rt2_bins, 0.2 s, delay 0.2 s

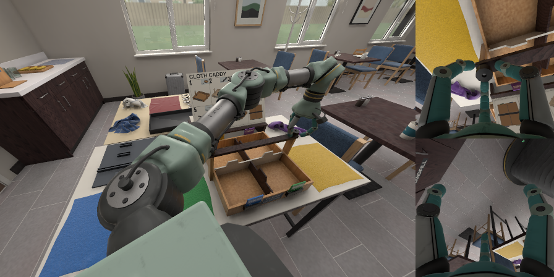R 335 -407 241, 0 0 -100, 0 100 0, 142, tips 0 -82 147, 71 41 147, -71 41 147. L 643 280 180, -1 0 -100, -100 4 1, 43, tips 0 30 146, 25 -15 146, -25 -15 146. Base. Head 58 40. Camera 71 71 548, 40 65 -64, 85 -53 0

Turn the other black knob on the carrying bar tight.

0 128 128 128 128 128 128 0 128 128 128 128 128 128 128 128 128 128 128 128 128 128 128 191 128 125 128 125 130 128 131 130 128 128 128 128 128 128
